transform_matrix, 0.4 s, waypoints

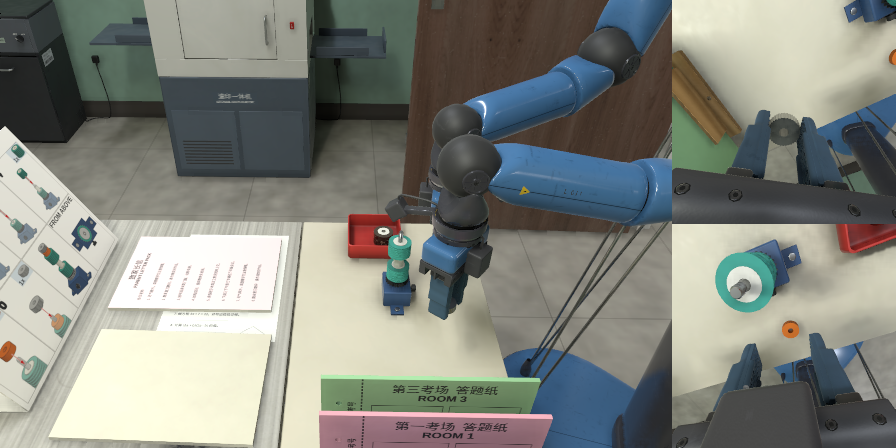R 400 129 123, 0 0 -100, 13 -99 0, 50. L 366 320 173, 0 0 -100, -38 -92 0, 29. Base. Camera 343 928 746, 24 -77 -60, -95 -30 0
right matrix: 0.992 0.125 0.002 0.400 0.125 -0.992 0.001 0.129 0.002 0.000 -1.000 0.123; gripper: 0.050
left matrix: 0.924 -0.383 0.002 0.366 -0.383 -0.924 0.000 0.320 0.001 -0.001 -1.000 0.173; gripper: 0.029
base: 0.000 0.000 0.000

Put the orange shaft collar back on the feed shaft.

right matrix: 1.000 0.008 -0.004 0.371 0.008 -1.000 0.002 0.119 -0.004 -0.002 -1.000 0.030
left matrix: 0.924 -0.384 0.001 0.367 -0.384 -0.924 0.000 0.321 0.001 0.000 -1.000 0.172; gripper: 0.000
